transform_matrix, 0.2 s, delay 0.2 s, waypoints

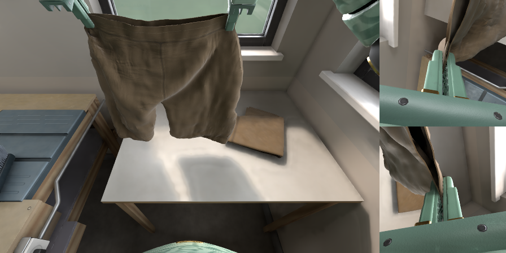R 561 -102 501, 51 -1 -86, 86 -1 51, 4. L 558 252 508, 52 1 -86, -86 1 -52, 4. Base. Head 0 48. Camera 105 0 616, 67 0 -74, 0 -100 0
right matrix: 0.014 0.863 0.505 0.561 1.000 -0.014 -0.005 -0.102 0.002 0.505 -0.863 0.501; gripper: 0.004
left matrix: -0.003 -0.857 0.516 0.558 -1.000 0.010 0.011 0.252 -0.014 -0.516 -0.856 0.508; gripper: 0.004
base: 0.000 0.000 0.000
head: 0.000 0.837

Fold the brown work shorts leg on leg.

right matrix: 0.015 0.692 0.722 0.641 1.000 -0.006 -0.016 -0.102 -0.007 0.722 -0.692 0.491; gripper: 0.006
left matrix: 0.001 -0.681 0.732 0.638 -1.000 0.015 0.015 0.252 -0.021 -0.732 -0.681 0.508; gripper: 0.000
head: 0.000 0.836
